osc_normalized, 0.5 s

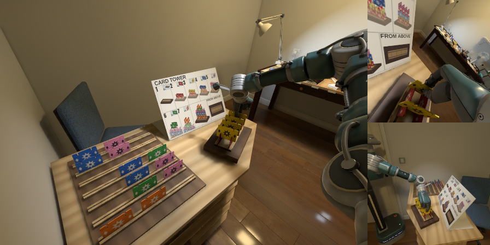R 250 -728 118, -5 -6 -100, -20 -98 7, 0, tips 14 39 124, 23 51 125, 6 52 126, -10 43 56, -22 42 51. Base. Camera 253 30 544, 29 -78 -56, -93 -36 2

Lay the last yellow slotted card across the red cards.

[-0.007, -0.004, 0.022, 0.000, 0.000, 0.000, 0.98, -0.008, -0.088, 0.025, 0.010, 0.048, 0.013, 0.006, 0.050, 0.019, 0.000, 0.000, 0.000, 0.000, 0.000, 0.000, 0.000, 0.000, 0.000]
